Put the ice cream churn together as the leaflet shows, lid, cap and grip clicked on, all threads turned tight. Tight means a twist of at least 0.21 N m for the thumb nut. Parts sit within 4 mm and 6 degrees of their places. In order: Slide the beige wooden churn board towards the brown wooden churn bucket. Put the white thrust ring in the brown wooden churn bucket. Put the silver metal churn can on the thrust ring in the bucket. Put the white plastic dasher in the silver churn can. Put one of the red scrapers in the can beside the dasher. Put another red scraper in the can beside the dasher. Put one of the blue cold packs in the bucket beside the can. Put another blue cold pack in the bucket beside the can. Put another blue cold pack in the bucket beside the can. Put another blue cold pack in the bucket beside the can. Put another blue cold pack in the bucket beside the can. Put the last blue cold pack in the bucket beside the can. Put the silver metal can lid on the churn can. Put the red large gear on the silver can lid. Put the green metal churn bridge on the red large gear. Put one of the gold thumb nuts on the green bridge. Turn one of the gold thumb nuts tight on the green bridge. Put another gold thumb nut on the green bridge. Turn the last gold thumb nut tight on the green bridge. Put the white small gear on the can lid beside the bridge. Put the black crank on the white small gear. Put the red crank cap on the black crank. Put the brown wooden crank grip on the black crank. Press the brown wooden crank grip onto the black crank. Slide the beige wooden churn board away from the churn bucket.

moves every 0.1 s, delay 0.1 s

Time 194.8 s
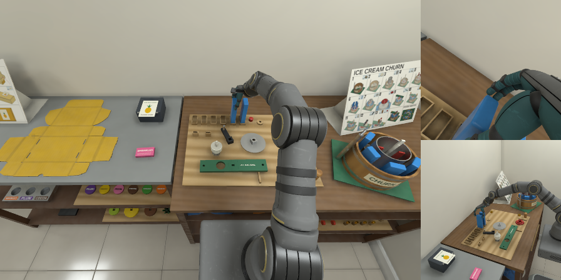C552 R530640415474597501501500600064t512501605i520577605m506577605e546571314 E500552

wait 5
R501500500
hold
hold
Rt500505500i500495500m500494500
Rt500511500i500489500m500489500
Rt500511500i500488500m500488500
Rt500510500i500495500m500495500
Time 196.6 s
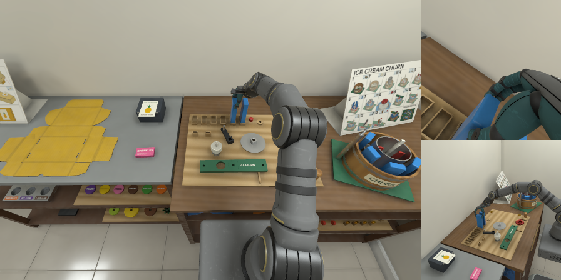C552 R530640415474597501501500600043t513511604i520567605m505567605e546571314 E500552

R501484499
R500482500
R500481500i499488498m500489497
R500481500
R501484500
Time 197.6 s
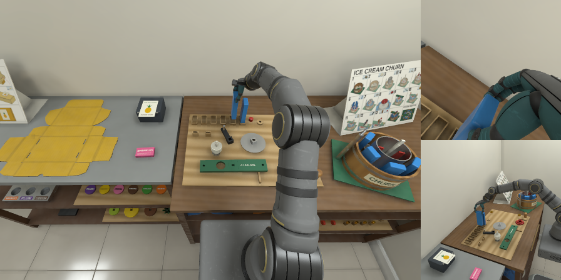C552 R530631415474597501501500600043t512511605i520566606m505566605e546568312 E500552

R501476500
R501458500
R501445500
R500437500
R501435499
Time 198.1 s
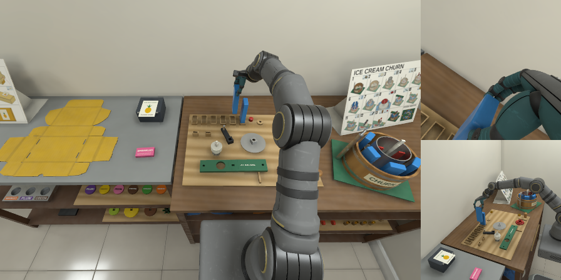C552 R530620415474597501501500600043t512511605i520566606m505566605e545566310 E500552

R508438496500504500500
R517445492500509500500
R527460487500515500500
R534477482500518500500
R539490480500521500500
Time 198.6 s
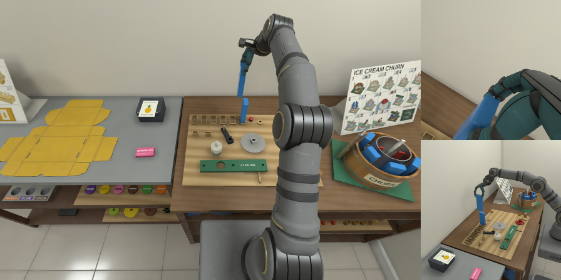C552 R533596413474597502507500600043t512511605i520566606m506566605e544563308 E500552

R541496479500522500500
R541499479500522500500
R541500479500522500500
R540500480499522500500
R541499480499523500500
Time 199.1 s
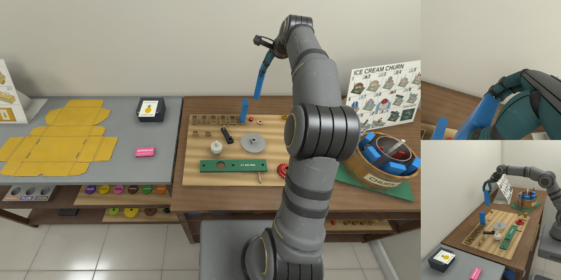C552 R552592404476596512541499591043t512511605i520566606m506566605e544554296 E500552

R540499480499523499500
R540499480500522499500
R540499479500522499500
R539500480500522500500
R534500483500519500500
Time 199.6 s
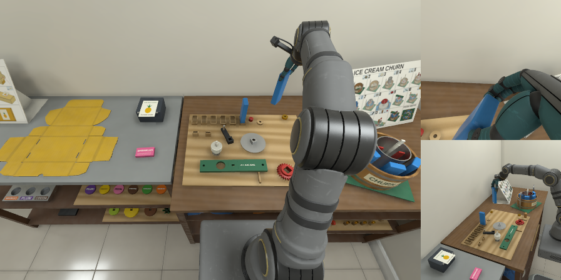C552 R567592397481596518566499575043t512511605i520566606m506566605e543550290 E500552

R526499488500514500500
R515499493500508500500
R507499497
hold
hold
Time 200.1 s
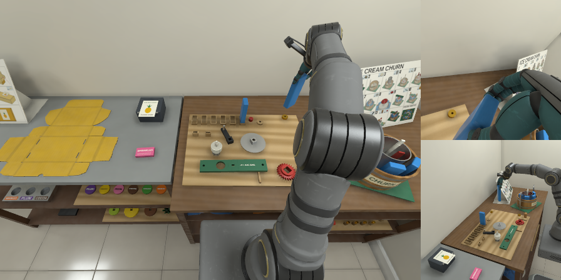C552 R579592391485596522582499558043t512511605i520566606m506566605e543549288 E500552

hold
B500499500
B500492500
B500479500
R503500500 B500464500
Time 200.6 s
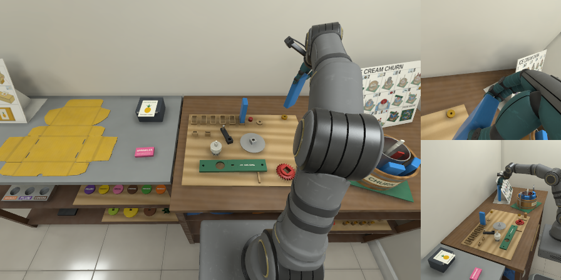C552 R580592391485596522582499558043t512511605i520566606m506566605e544549288 E500552

B500451500
B500442500
B499438501
B499439501
B500444500
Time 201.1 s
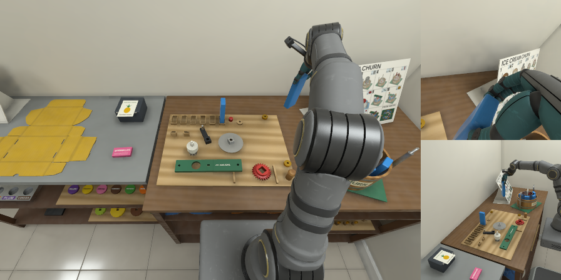C552 R579592391485596522582499558043t512511605i520566606m506566605e540549288 E500552

B500453500
B500466500
B500482500
hold
hold
